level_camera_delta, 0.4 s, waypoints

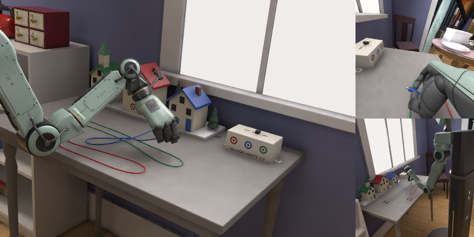R 18 518 1251, 29 93 24, 54 5 -84, 0, tips 22 42 128, 25 67 131, 8 54 76, -13 52 68. Base. Camera 1347, 3 33 94, 100 -9 0

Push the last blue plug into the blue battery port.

R542501479501492501500t501505498i501495497m500500500r500500500 B500500500
